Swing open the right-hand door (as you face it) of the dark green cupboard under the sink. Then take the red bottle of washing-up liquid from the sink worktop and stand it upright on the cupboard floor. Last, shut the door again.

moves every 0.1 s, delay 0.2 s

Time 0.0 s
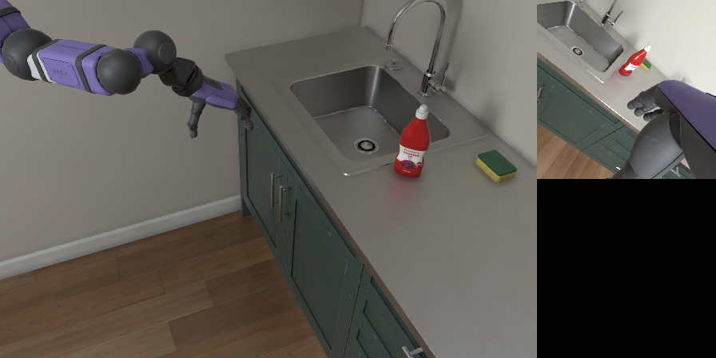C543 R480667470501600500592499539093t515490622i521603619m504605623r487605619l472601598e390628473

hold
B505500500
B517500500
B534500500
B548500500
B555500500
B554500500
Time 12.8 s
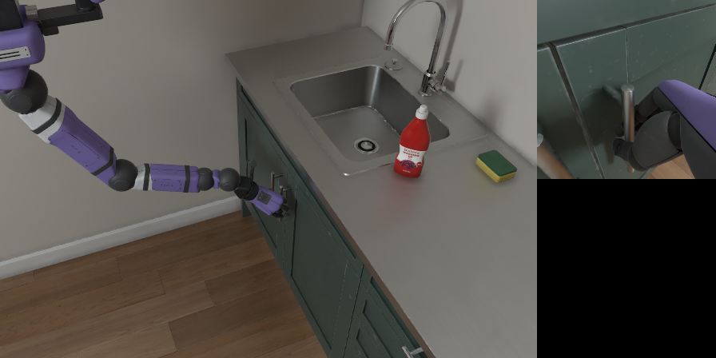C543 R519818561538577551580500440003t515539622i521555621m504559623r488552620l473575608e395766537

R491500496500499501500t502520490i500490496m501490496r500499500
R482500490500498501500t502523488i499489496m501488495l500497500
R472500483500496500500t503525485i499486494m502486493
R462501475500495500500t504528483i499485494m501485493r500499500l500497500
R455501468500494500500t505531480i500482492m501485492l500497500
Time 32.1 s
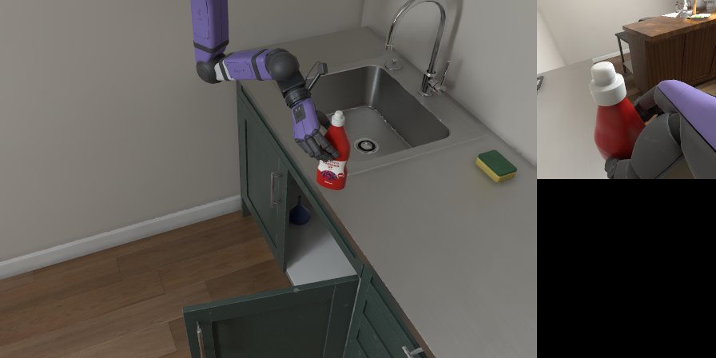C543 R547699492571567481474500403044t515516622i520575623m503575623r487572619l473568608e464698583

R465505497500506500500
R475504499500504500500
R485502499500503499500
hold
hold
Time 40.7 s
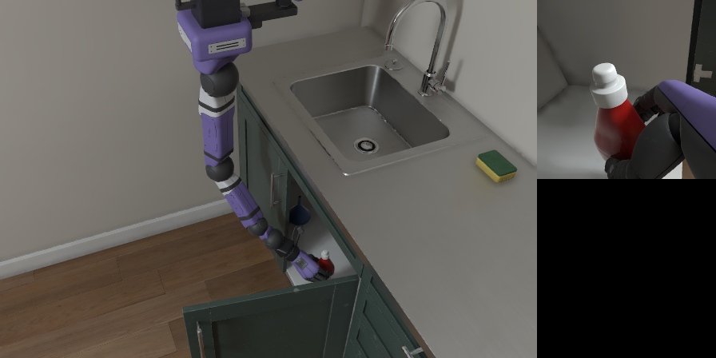C543 R561890544567567531542500409044t514515622i521575623m504574623r487572619l473568608e465798582

R500507501
R500503500
hold
hold
hold
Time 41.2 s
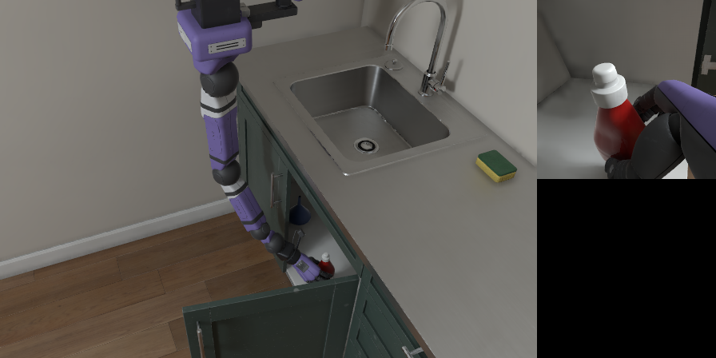C543 R562896546565568533545500411044t514515622i521575623m504574623r487572619l473568608e471799578

R500500500
R500502500
R500503500t504527493
R501503499
R501504499
R500504500
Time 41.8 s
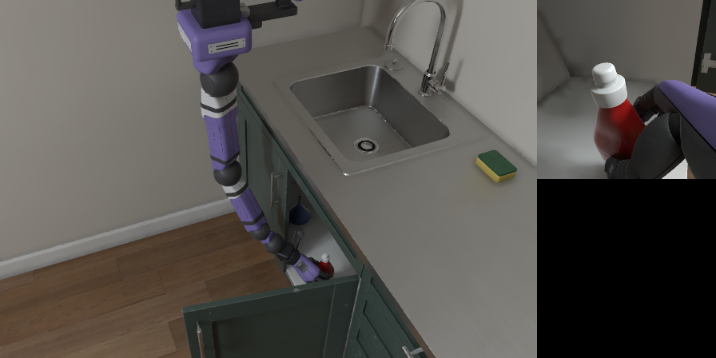C543 R562897546565568533545500411044t515515622i521575623m504574623r487572619l473568608e472799577

R500504500t502528493i500485498
R500504500
R501504499
R500505499
R499498500
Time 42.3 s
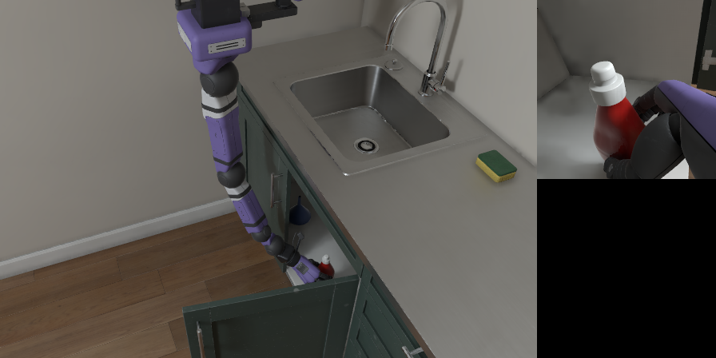C543 R562900546566568533545500411044t516515622i521575623m504574623r487571619l473568608e475798575

hold
Rt499529492i499484497
hold
R501499498t501528493
hold
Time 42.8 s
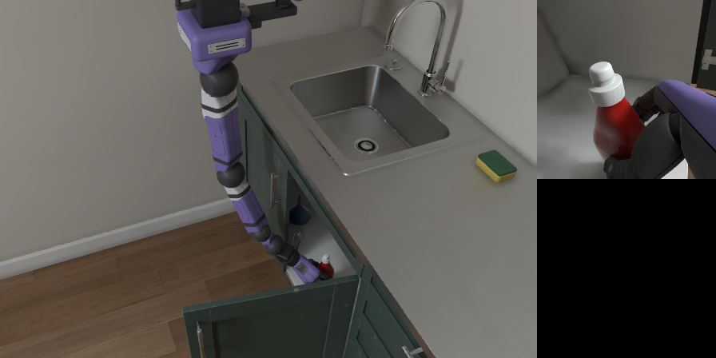C543 R562900546565568533545500411044t515515622i521574623m504574623r487571619l473568608e475798575

R499500500t501517497i500491499m500493498r500498500
Rt500503500i500499500m500499500r500499500
Rt500499500i500501500m500501500r500501500l500501500
Rt500498500i500503500m500503500r500503500l500503500
Rt500497500i500504500m500504500r500504500l500505500
Rt500495500i500506500m500507500r500509500l500509499
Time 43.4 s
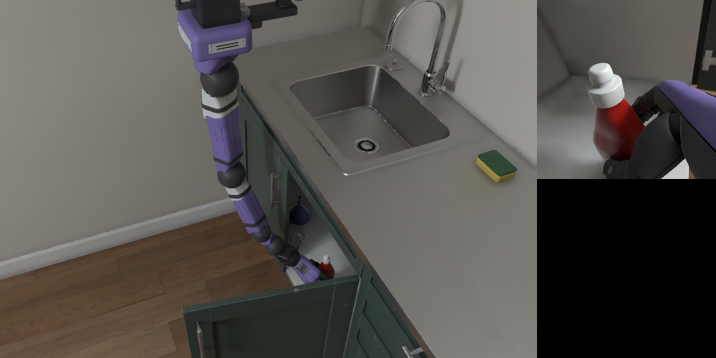C543 R562900546565568533545500411047t515513623i521576623m504575623r487572619l473568608e475798575

Rt500489499i500514499m500514500r500516500l500518497
Ri500514499m500515500r501517500l500520495
hold
Rt500498500
Rm500501500r500502500
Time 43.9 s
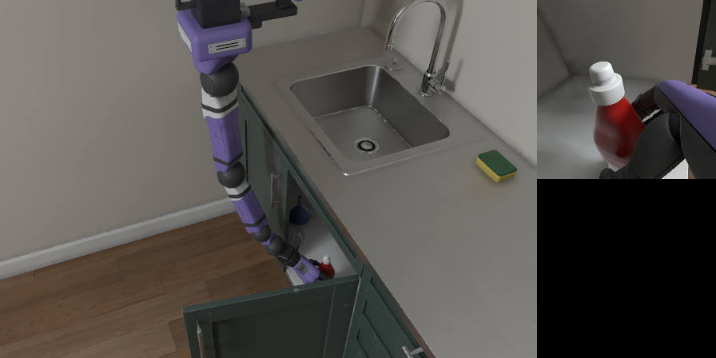C543 R562900546565568533545500411074t515502622i521591622m504591623r487590620l472588604e475798575

hold
R498498499t500501500
R494493497
R488488495
R483483492
R480479490
